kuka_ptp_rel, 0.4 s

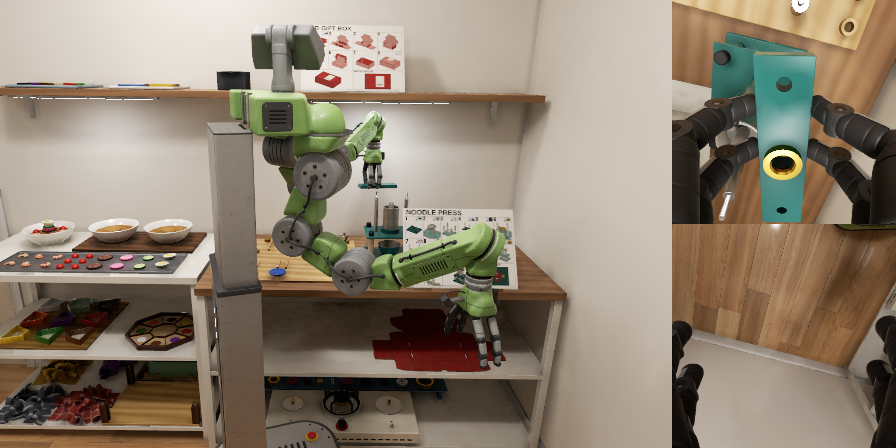R joints 37 -23 73 68 108 162 -19, 379 -422 926, 0 0 -100, 0 100 0, 126, tips 18 -74 147, 18 74 147, -18 74 147, -18 -74 147. L joints 38 39 66 10 115 154 -19, 518 535 1093, -1 0 -100, 11 99 0, 31, tips 19 23 146, 18 -24 146, -18 -24 146, -18 23 146. Torso joints 719. Base. Camera -233 -1230 1522, 31 90 -30, 95 -32 1

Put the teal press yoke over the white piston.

R: PTP_REL {A1 0.01, A2 -0.18, A3 0.11, A4 0.10, A5 -0.02, A6 0.03, A7 -0.03}
L: PTP_REL {A1 -6.08, A2 0.60, A3 0.03, A4 -0.59, A5 0.46, A6 -0.40, A7 -2.80}
L: GRIP(16.5)
